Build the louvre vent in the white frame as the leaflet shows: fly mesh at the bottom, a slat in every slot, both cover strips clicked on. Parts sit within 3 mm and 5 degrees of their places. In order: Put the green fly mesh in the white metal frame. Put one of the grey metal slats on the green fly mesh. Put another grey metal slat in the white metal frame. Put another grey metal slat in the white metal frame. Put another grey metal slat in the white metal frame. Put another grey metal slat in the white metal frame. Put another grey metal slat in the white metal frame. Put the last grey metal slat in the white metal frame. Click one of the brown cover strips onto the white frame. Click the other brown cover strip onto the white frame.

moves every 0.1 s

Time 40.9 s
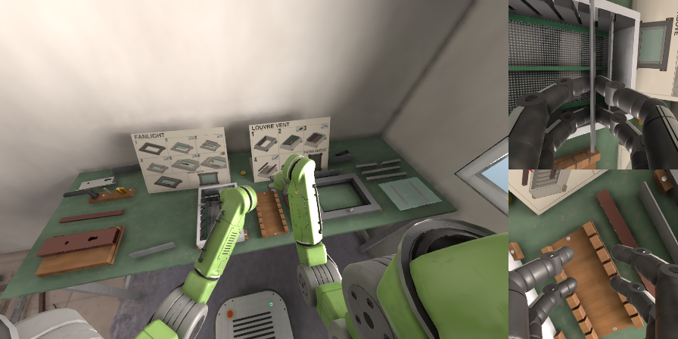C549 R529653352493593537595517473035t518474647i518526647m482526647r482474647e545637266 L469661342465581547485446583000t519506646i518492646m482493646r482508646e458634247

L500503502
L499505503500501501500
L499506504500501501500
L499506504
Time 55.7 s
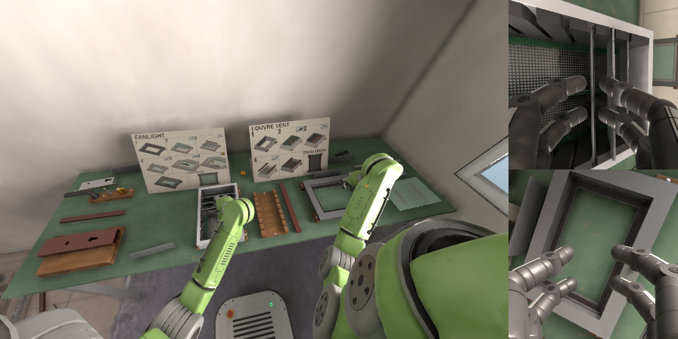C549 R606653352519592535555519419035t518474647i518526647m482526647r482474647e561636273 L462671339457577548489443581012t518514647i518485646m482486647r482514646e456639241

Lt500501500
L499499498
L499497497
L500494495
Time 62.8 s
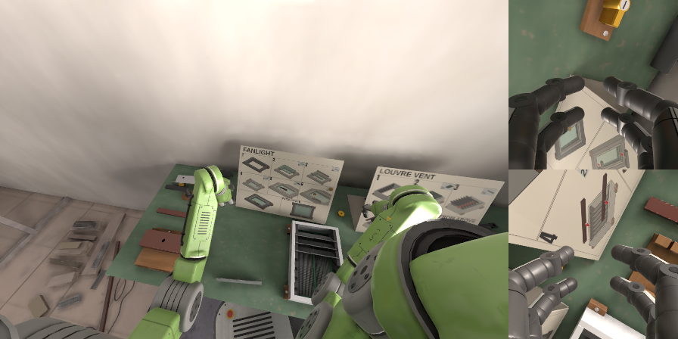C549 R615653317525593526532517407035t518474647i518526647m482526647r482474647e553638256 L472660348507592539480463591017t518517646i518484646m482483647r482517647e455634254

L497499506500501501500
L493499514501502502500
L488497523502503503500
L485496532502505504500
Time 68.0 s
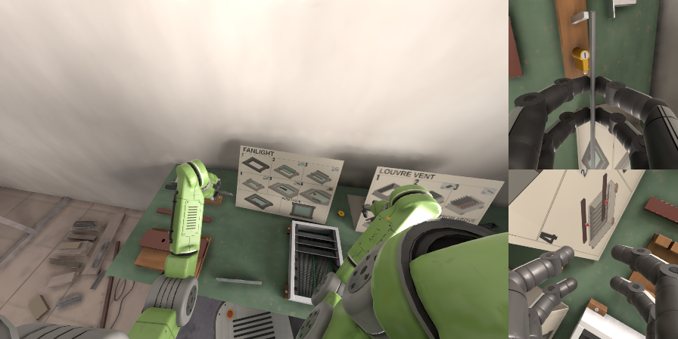C549 R615653317525593526532517407035t518474647i518526647m482526647r482474647e554638256 L457655351501591541524460589000t518506646i518491645m482492646r482507646e452631256

L501500500
hold
hold
B499499500
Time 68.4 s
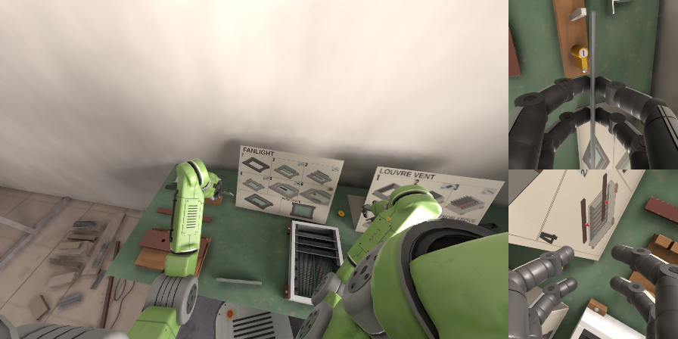C549 R615653317525593526532517407035t518474647i518526647m482526647r482474647e554638256 L458655351502592540525461589000t518506646i518491645m482492646r482507646e452631257

B495496501
B489491502
B483485503
B478480504
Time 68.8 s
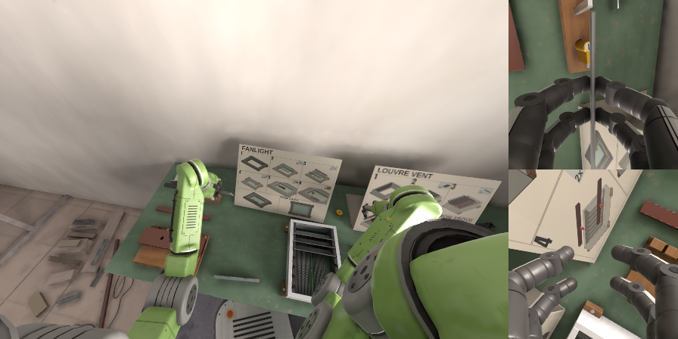C550 R615653316526593525532517407035t518474647i518526647m482526647r482474647e555638254 L459655350503592540525461589000t518506646i518491645m482492646r482507646e454631255

B473475506
B468471507
B463467507
B459463508
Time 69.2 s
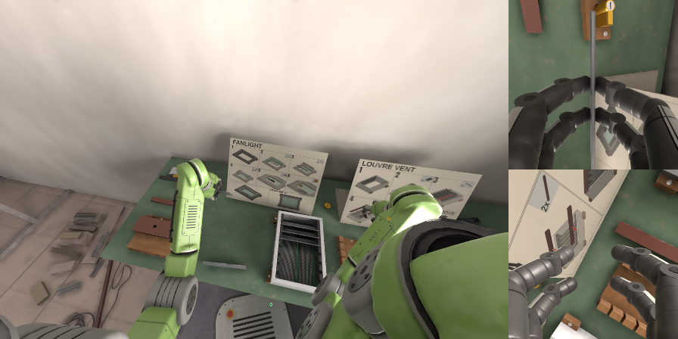C550 R615653317525593526532517407035t518474647i518526647m482526647r482474647e556638254 L458655351503592540525461589000t518506646i518491645m482492646r482507646e455631254

B455460509
B452457510
B450455510
B448453510
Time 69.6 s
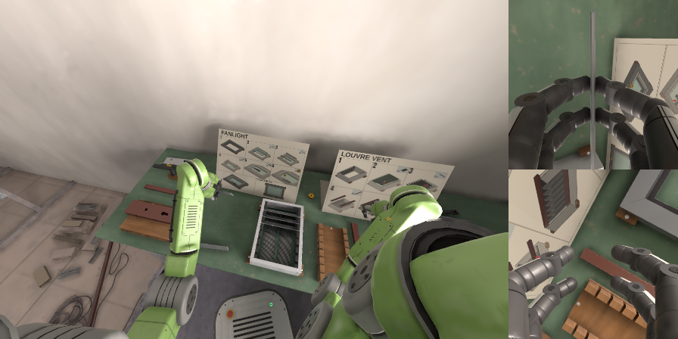C549 R615653317525593526532517407035t518474647i518526647m482526647r482474647e554638255 L458655351503592540525461589000t518506646i518491645m482492646r482507646e453631256

B446451510
B445450511
B445450511
B445451511
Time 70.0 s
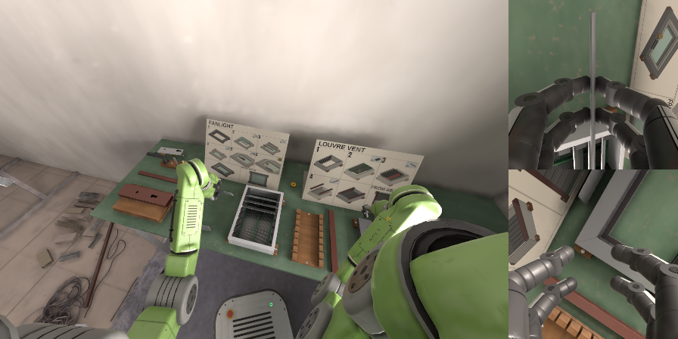C549 R615653317525593526532517407035t518474647i518526647m482526647r482474647e557638253 L458655351502592540525461589000t518506646i518491645m482492646r482507646e455631254

B446452511
B448453511
B450455510
B453457509
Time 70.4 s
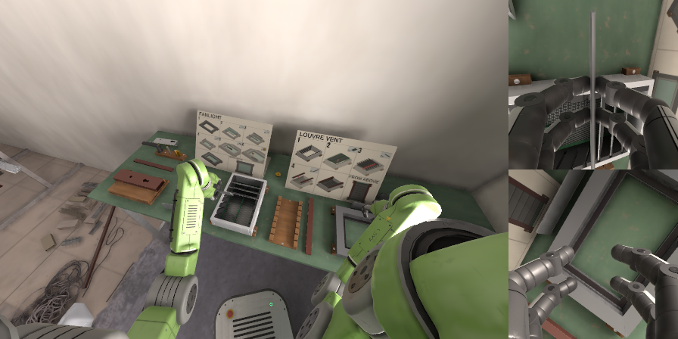C549 R614653317525593526532517407035t518474647i518526647m482526647r482474647e553638256 L458655351502592540525461589000t518506646i518491645m482492646r482507646e452631257

B456460508
B460464508
B463468507
B468472506
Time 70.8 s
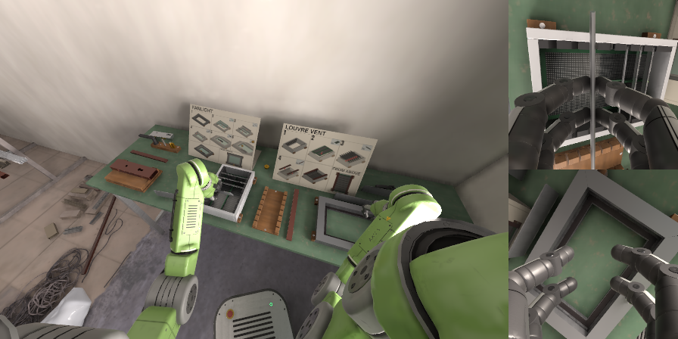C549 R614654317525593526532517407035t518474647i518526647m482526647r482474647e553638256 L457655351502592540525461589000t518506646i518491645m482492646r482507646e451631257

B473476505
B479481505
B484486504
B490491502
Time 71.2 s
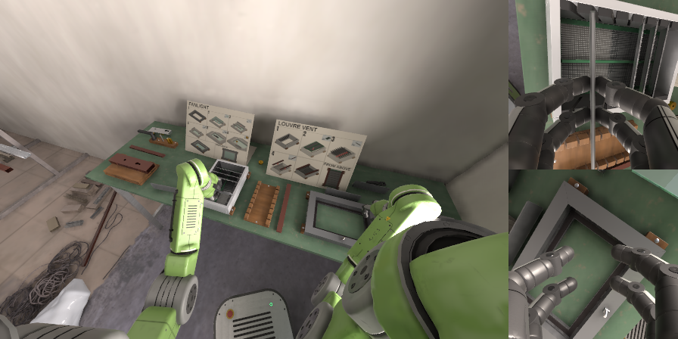C549 R614653317525593526532517407035t518474647i518526647m482526647r482474647e552638256 L457655351502592540525460588000t518506646i518491645m482492646r482507646e451631257

B495496500
hold
hold
hold
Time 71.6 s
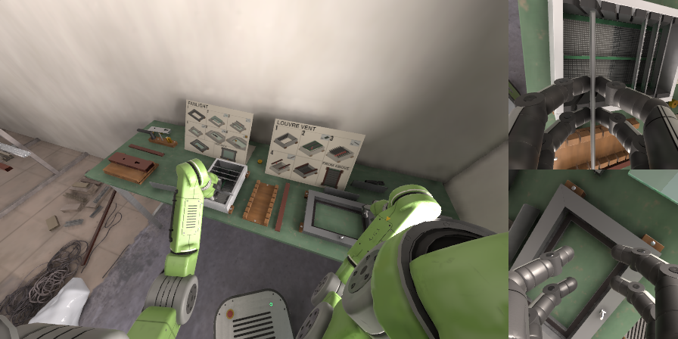C549 R614653317525593526532517407035t518474647i518526647m482526647r482474647e553638256 L458655351502592540525461589000t518506646i518491645m482492646r482507646e452631257

hold
hold
L500499501502500501500
L499500506505499501500
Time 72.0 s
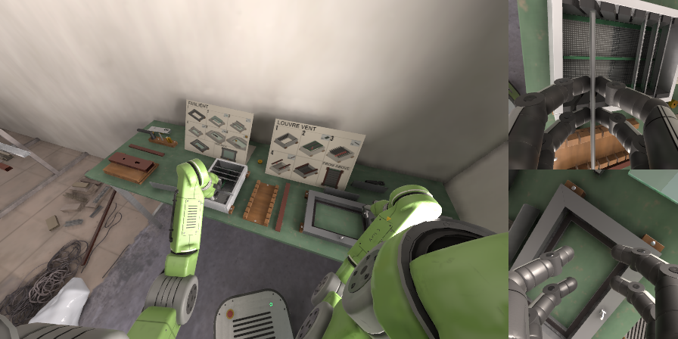C549 R615653317525593526532517407035t518474647i518526647m482526647r482474647e553638256 L458655351502591541525460588000t518506646i518491645m482492646r482507646e452631257

L498501513508499502500
L498502517511498503500
L498505521514498504500
L498508522514498504500
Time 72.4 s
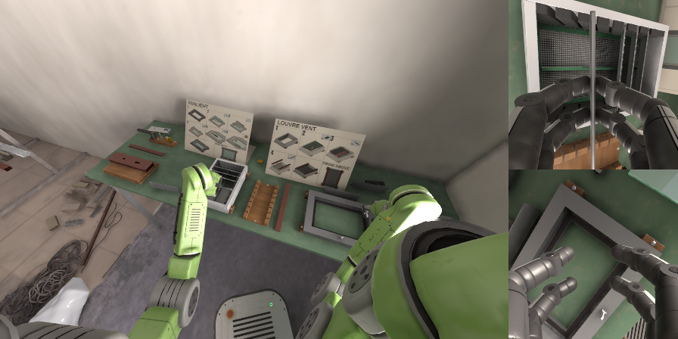C549 R615653317525593526532517407035t518474647i518526647m482526647r482474647e554638256 L457656359497584553525449582000t518506646i518491645m482492646r482507646e453635255

L499510519512499502500
L499511514509499501500
L498510509
L499508504502500501500
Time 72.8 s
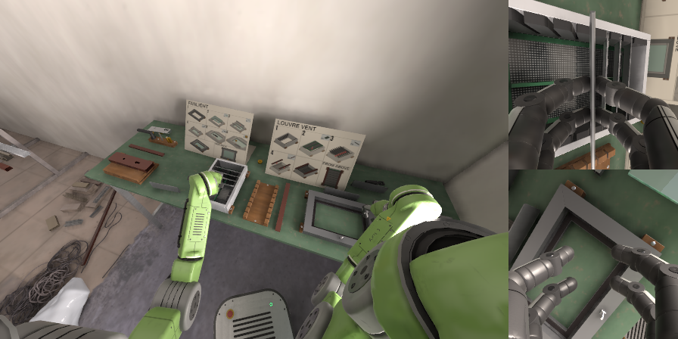C549 R615653317525593526532517407035t518474647i518526647m482526647r482474647e553638256 L457661366494577563525440576000t518506646i518491645m482492646r482507646e453638254

L499505501
hold
hold
hold
L499499500
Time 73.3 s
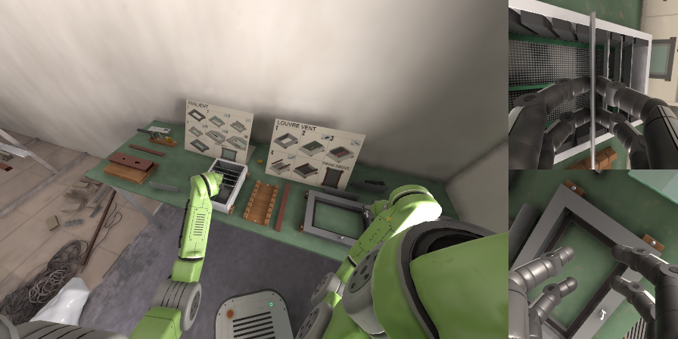C549 R615653317525593526532517407035t518474647i518526647m482526647r482474647e553638256 L457662367494577563526440576000t518506646i518491645m482492646r482507646e453638254

L498500501500501500500
L498502502
L499504503500502500500
L500506504
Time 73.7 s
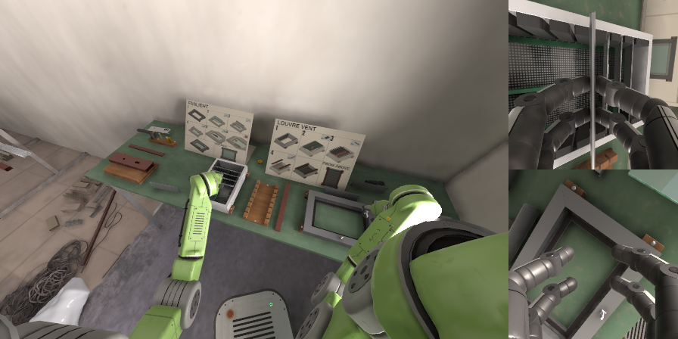C549 R615653317525593526532517407035t518474647i518526647m482526647r482474647e554638256 L456663368495577563527440575000t518506646i518491645m482492646r482507646e453638255

L501507504
L502507504
L503505503500501499500
L502504502500502498500
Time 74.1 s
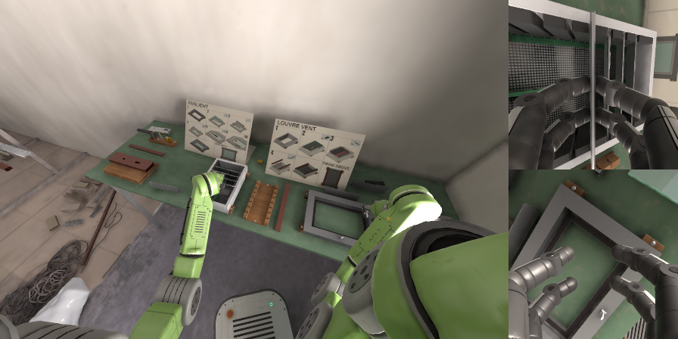C549 R615653317525593526532517407035t518474647i518526647m482526647r482474647e554638256 L457666370495577563527440575000t518506646i518491645m482492646r482507646e453638256

L500504502500503497500m500518491
L499507504499503496500
L500510506499502496500
L501512508499502497500
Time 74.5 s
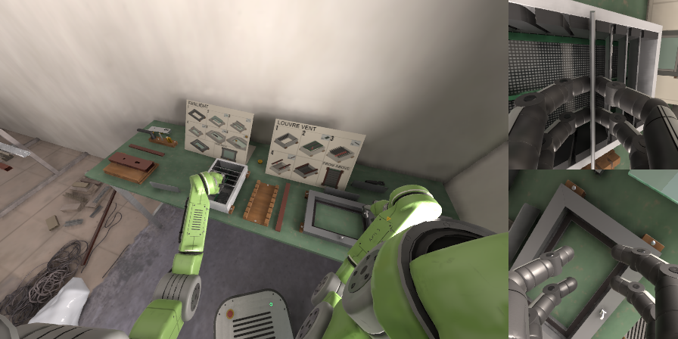C549 R615653317525593526532517407035t518474647i518526647m482526647r482474647e554638256 L457670372502578562527440575000t518506646i518491645m482492646r482507646e452638258

L502514509
L502511507
L501507504
L500503501
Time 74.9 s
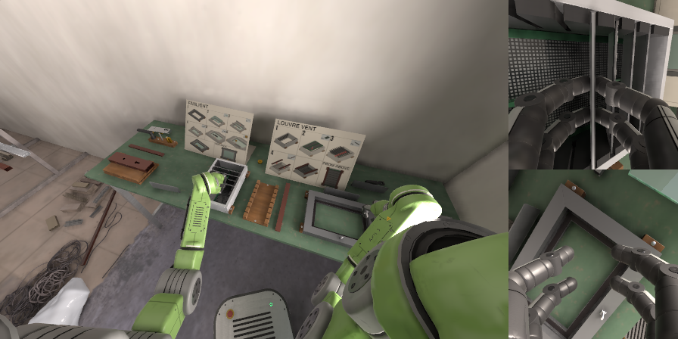C550 R615653317525593526532517407035t518474647i518526647m482526647r482474647e553638255 L458674375503579562527440575000t518506646i518491645m482492646r482507646e452638261

hold
L500499499
hold
Lt500491496i500513494m500514494r500486493
Lt500497499i500505498m500505498r500495498
L499498498t500501500i500499500m500499500r500501500
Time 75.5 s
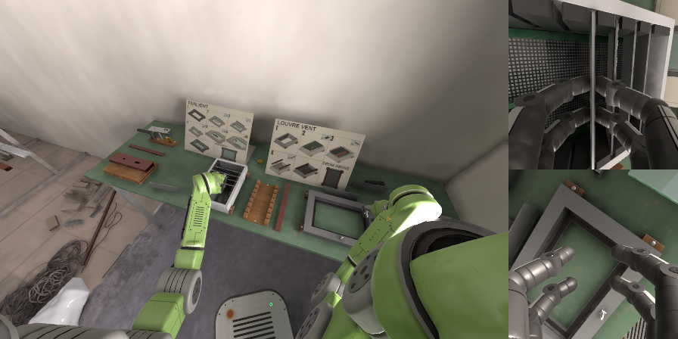C549 R615653317525593526532517407035t518474647i518526647m482526647r482474647e554638255 L458675376503578562527440575000t518507646i518491646m482491646r482508646e452638261

Lt500501500i500499500m500499500r500501500
L499496497t500502500i500498500m500499500r500502500
L498493496t500502500i500498500m500498500r500502500
L497489495t500504500i500497500m500496500r500503500
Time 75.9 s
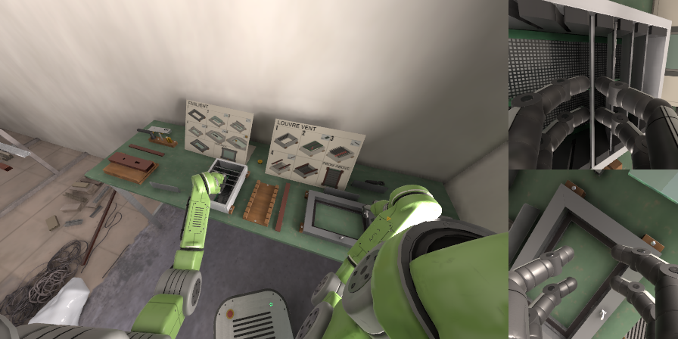C549 R615653317525593526532517407035t518474647i518526647m482526647r482474647e554638255 L458673375503578562527440575004t518509646i518489646m482490647r482510646e452638260

L496481494
L492474493499499500500t500501500i500500499m500499500
L484471494497499501500t500504500i500497500m500497500r500505500
L474472496495498502500t500504500m500497500
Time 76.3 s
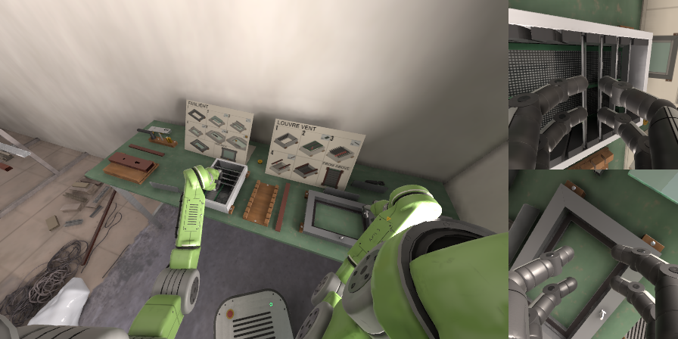C549 R615653317525593526532517407035t518474647i518526647m482526647r482474647e553638256 L453663373502580560527442577011t518514646i518486646m482486647r482514646e451637261

L462478498493497503500t500504500m500497500r500504500
L453485499491496503500t500502500i500498501m500498500
L447491498490496503500
L444494498490496504500
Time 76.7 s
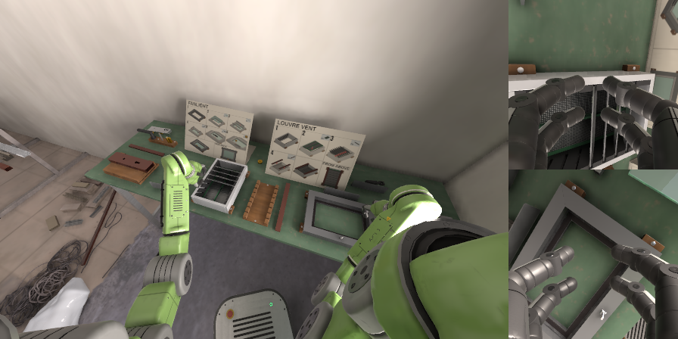C549 R615653317525593526532517407035t518474647i518526647m482526647r482474647e554638256 L436657372497586551525451583017t518516646i518484646m482484647r482516647e446631268

L442499497491495506500
L443501498493495507500
L444505497495495507500
L445507497496495507500
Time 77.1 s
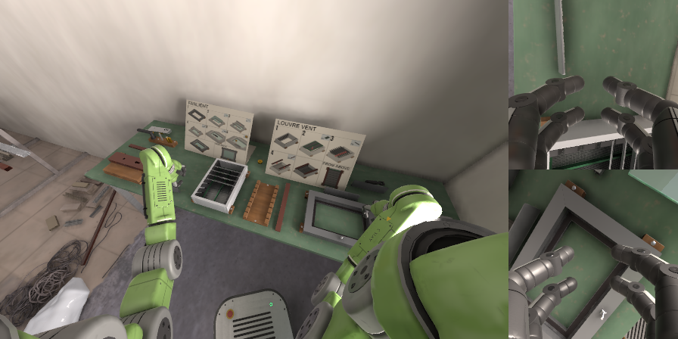C550 R615653317525593526532517407035t518474647i518526647m482526647r482474647e554638255 L409659371485590540523463590017t518516646i518483647m482483647r482516647e439626274

L447511498497495508500
L452512500498496507500
L462514502499497506500
L472514503499497504500
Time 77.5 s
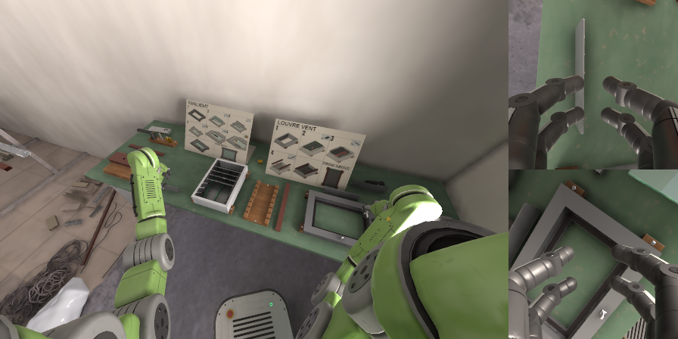C550 R615653317525593526532517407035t518474647i518526647m482526647r482474647e554638255 L392663371476590536521468592017t518516646i518483647m482483647r482516647e433624278

L483513502500498503500
L492509502
L498505501
hold
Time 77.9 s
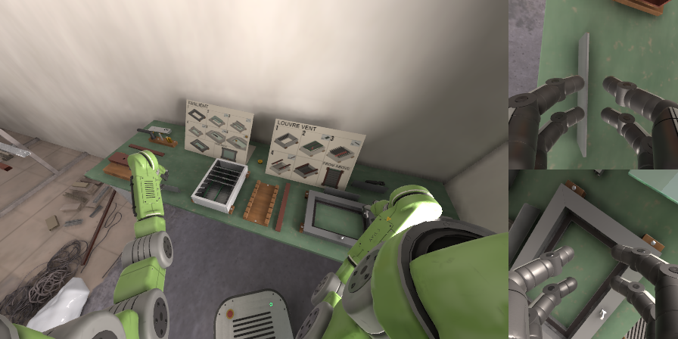C550 R615653317525593526532517407035t518474647i518526647m482526647r482474647e554638255 L386668372473589536520469593017t518516646i518483647m482483647r482516647e432625279

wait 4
L501499499
hold
hold
hold
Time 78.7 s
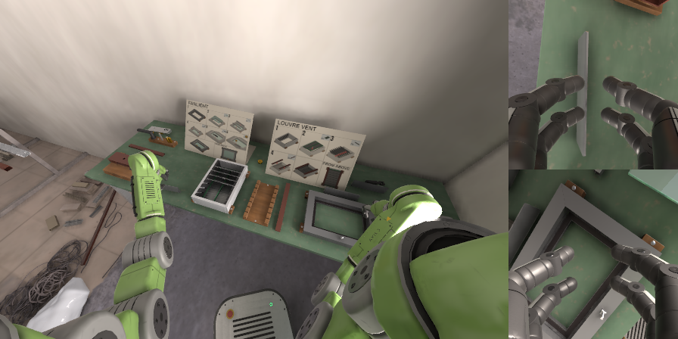C550 R615653317525593526532517407035t518474647i518526647m482526647r482474647e554638255 L387668372473589536520469593017t518516646i518483647m482483647r482516647e432625279

L500502499
L500505499
L500508499
L500511499
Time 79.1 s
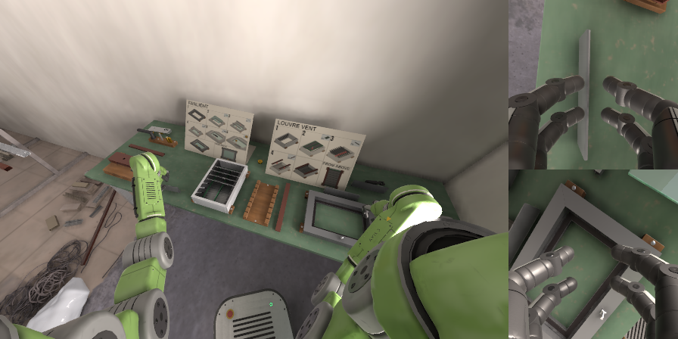C550 R615653317525593526532517407035t518474647i518526647m482526647r482474647e554638255 L387670372473589536520469593017t518516646i518483647m482483647r482516647e432625279

L501514499
L500514499
L500513499
L500513499500500500500t500498500i500503500m500503500r500497500
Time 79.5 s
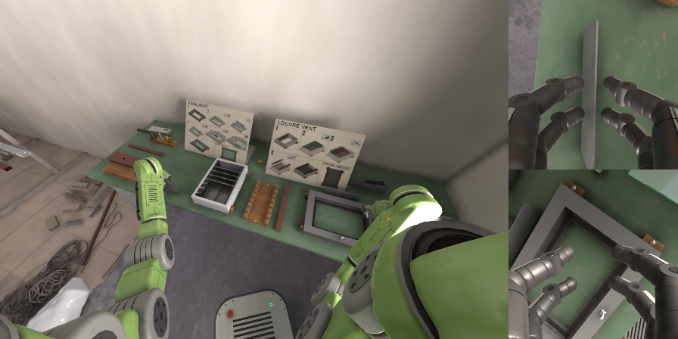C550 R615653317525593526532517407035t518474647i518526647m482526647r482474647e554638255 L387676372473589536520469593017t518516646i518483647m482483647r482516647e432627278

L500509499t500496500i500505500m500505500r500495500
L500506499t500496500i500505500m500505500
Lt500496500i500505500m500506500r500495500
Lt500496500i500505500m500506500r500495500
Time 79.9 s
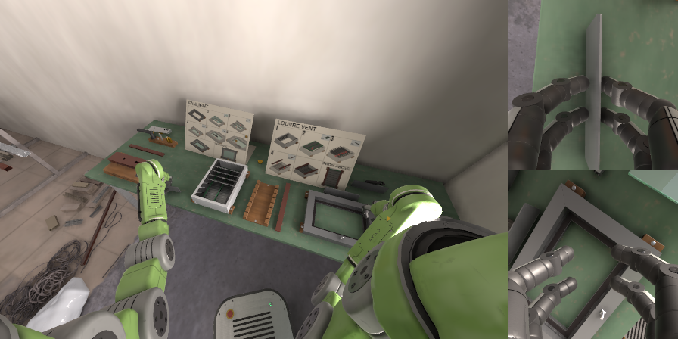C550 R615653317525593526532517407035t518474647i518526647m482526647r482474647e554638255 L387679372473589536520469593007t518512646i518489647m482489647r482511647e432627278

Lt500496500i500505500m500506500r500495500
Lt500496501i500506500m500506500r500495500
Lt500499500i500502499m500503499r500498499
L500497499t500495498i500509496m500510495r500491496
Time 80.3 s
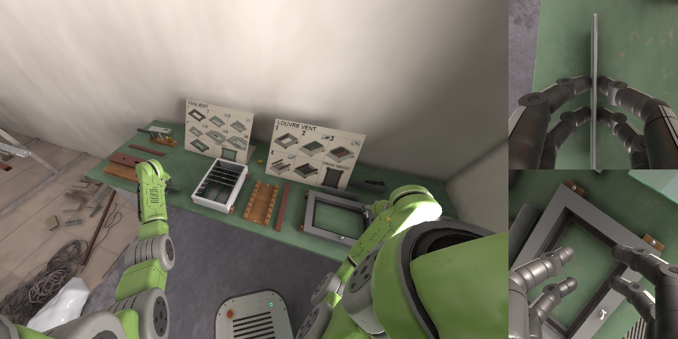C550 R615653317525593526532517407035t518474647i518526647m482526647r482474647e554638255 L387679372473589536520469593002t518509647i518491647m482492648r482509647e432627278

L500494498t500490494i500516491m500517490r500484491
L500487496t500487493i500520489m500521488r500479489
L499480494i500519490m500520490r500480490
L499470491m500519490
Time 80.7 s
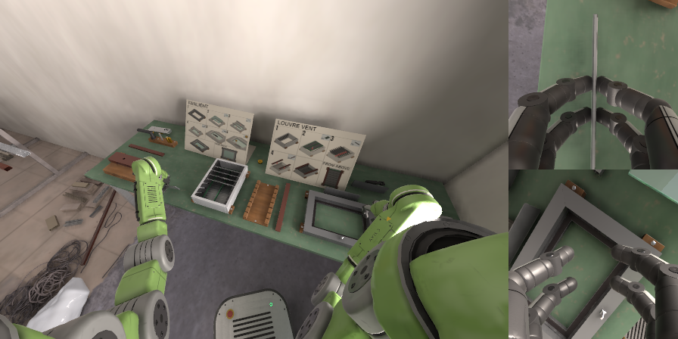C550 R615653317525593526532517407035t518474647i518526647m482526647r482474647e554638255 L387673371473589536520469593000t518508646i518493646m482493646r482508646e432627277

L501463488
L508461487500500498500
L517465487500501497500
L528472489500502495500
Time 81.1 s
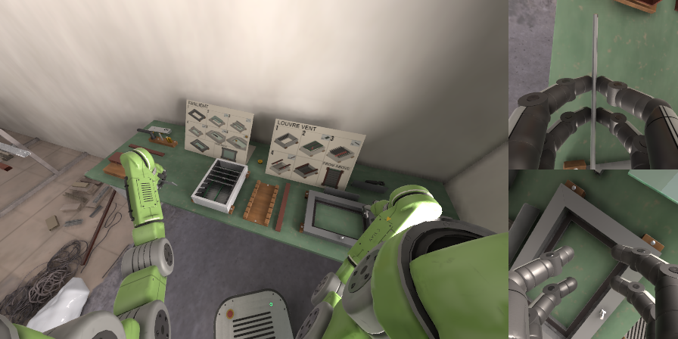C549 R615653317525593526532517407035t518474647i518526647m482526647r482474647e554638255 L392658366476590537520467592000t518508646i518493646m482493646r482508646e433625275

L538478490501502494500
L546484491502501493500
L551489492502501493500
L553494492503502494500
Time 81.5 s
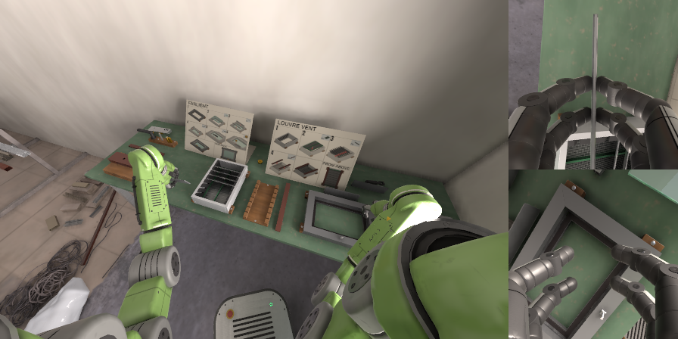C549 R615653317525593526532517407035t518474647i518526647m482526647r482474647e554638255 L411652363484590541519462591000t518508646i518493646m482493646r482508646e439626270

L554497492505502497500
L555501491507501499500
L555504491509500502500
L553507491511500504500
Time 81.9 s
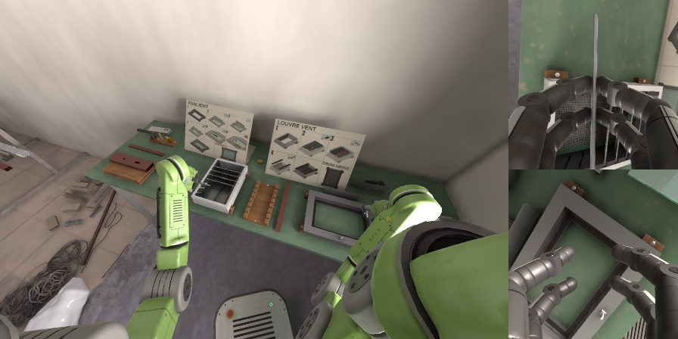C549 R615653317525593526532517407035t518474647i518526647m482526647r482474647e554638256 L434652360484585551521453586000t518508646i518493646m482493646r482508646e448632261

L551510492512500505500
L544513494511500505500
L536515497509500504500
L525515500507500503500
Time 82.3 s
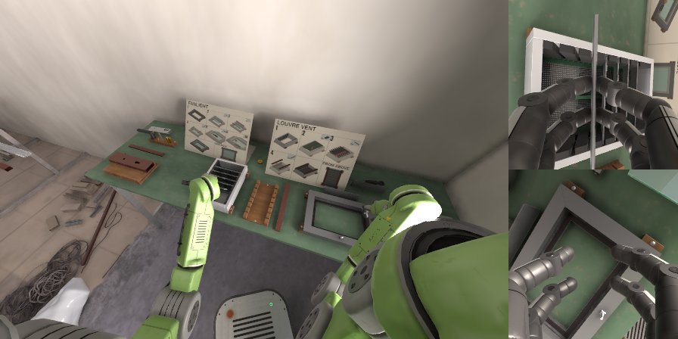C549 R615653317525593526532517407035t518474647i518526647m482526647r482474647e553638256 L451658359478575562524443578000t518508646i518493646m482493646r482508646e453639250

L516514501505500502500
L507511501
L501507501
L499503500
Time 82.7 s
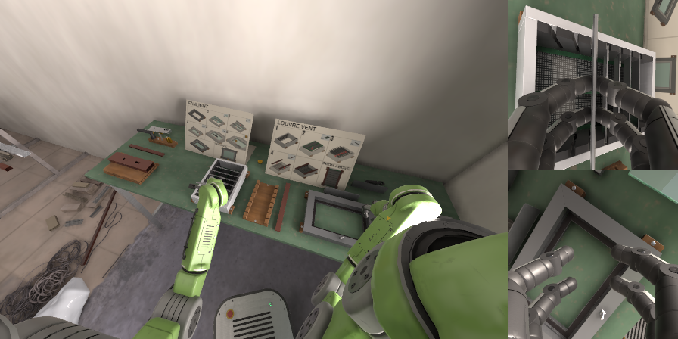C549 R615653317525593526532517407035t518474647i518526647m482526647r482474647e554638256 L454662360477573564525441576000t518508646i518493646m482493646r482508646e454640248

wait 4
L499499499
hold
hold
L499500499
L499502500
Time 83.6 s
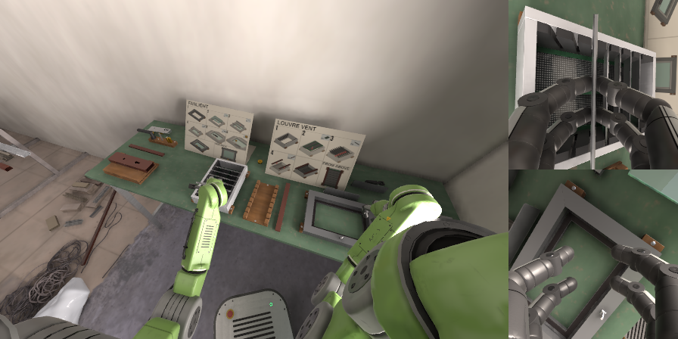C549 R615653317525593526532517407035t518474647i518526647m482526647r482474647e554638256 L454662360477573564525441576000t518508646i518493646m482493646r482508646e454640248

L499504502499501500500
L499505503
L500506504
L501507504
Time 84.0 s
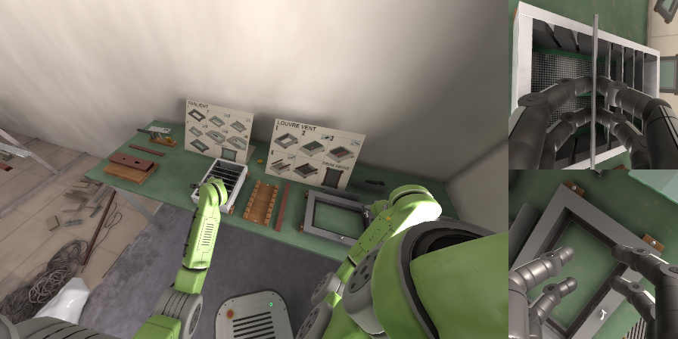C549 R615653317525593526532517407035t518474647i518526647m482526647r482474647e554638256 L454665361477574564526441577000t518508646i518493646m482493646r482508646e454641249

L502507503
L502505502500501500500
L502504502499502498500
L500504502499502497500
